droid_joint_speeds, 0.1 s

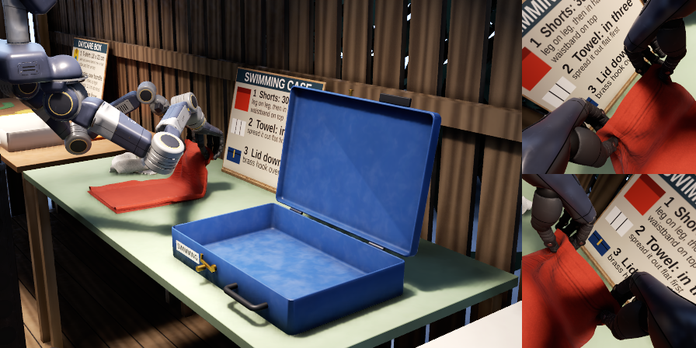R joints 35 62 -73 89 43 -66 26, 591 -99 141, 7 3 -100, 93 35 7, 0, tips 17 46 122, 22 61 127, 5 55 125, -13 50 121, -28 52 110. L joints 12 45 -40 85 23 -79 12, 593 47 144, 7 -3 -100, -92 37 -7, 1, tips 17 -44 122, 22 -62 126, 4 -59 125, -13 -54 122, -28 -55 110. Torso joints 604. Base. Camera -535 -1988 716, 56 78 -28, 81 -58 -1

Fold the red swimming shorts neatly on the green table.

[0.00, -0.04, 0.00, -0.01, -0.03, 0.01, -0.01, 1.00, 0.000, 0.000, 0.000, 0.000, 0.000, 0.000, 0.000, 0.000, 0.000, 0.000, 0.000, 0.000, 0.000, 0.000, 0.000, -0.31, -0.17, 0.51, 0.00, -0.25, -0.06, -0.26, 1.00, 0.000, 0.000, 0.000, 0.000, 0.000, 0.000, 0.000, 0.000, 0.000, 0.000, 0.000, 0.000, 0.000, 0.000, 0.000, 0.012, 0.000, 0.000, 0.00]
